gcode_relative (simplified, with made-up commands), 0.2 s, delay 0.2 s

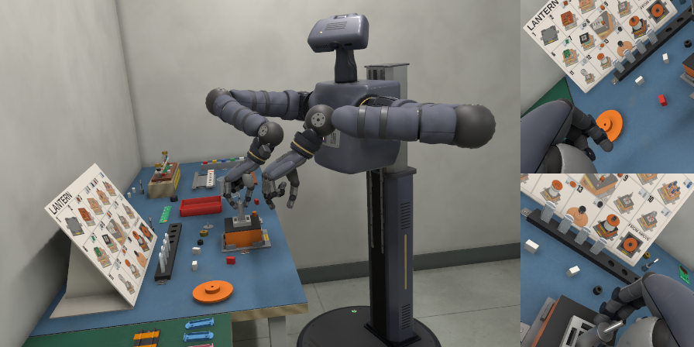R 458 33 122, 1 1 -100, 90 -43 1, 11, tips 15 33 123, 24 61 125, 6 58 124, -10 43 56, -22 42 51. L 450 291 192, 1 0 -100, -91 42 -1, 15, tips 15 -26 125, 15 -68 125, 6 -43 74, -10 -40 66, -21 -39 60. Base. Camera 904 1241 555, -38 -89 -26, -91 41 -9

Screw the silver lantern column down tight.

T1 G91 G1 X0.8 Y0.1 Z-0.1 A-0.3 B0.5 C12.2 S14.0
T1 M100 (thumb) -3.6 -9.2 2.0
T1 M100 (index) 1.0 5.0 1.0
T1 M100 (middle) 0.0 4.0 1.0
T2 G91 G1 X0.0 Y0.0 Z0.0 A0.0 B0.0 C0.0 S14.3
